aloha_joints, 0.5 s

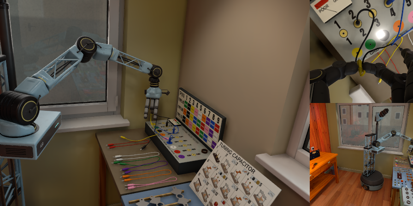R joints -68 63 -50 68 41 67 126, 684 562 930, 6 -9 -99, -25 -96 7, 6, tips 0 -18 158, 30 95 176, 0 11 162, -30 106 171. Torso joints 501. Base. Camera 609 -1118 1631, 4 93 -35, 100 -2 8
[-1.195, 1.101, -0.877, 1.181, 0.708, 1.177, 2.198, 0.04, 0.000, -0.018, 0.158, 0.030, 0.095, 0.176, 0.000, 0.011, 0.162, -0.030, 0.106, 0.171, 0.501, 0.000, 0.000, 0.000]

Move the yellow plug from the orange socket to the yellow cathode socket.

[-1.186, 1.146, -0.850, 1.184, 0.733, 1.123, 2.194, 0.00, 0.000, -0.005, 0.151, 0.030, 0.095, 0.176, 0.000, -0.012, 0.146, -0.030, 0.108, 0.170, 0.501, 0.000, 0.000, 0.000]
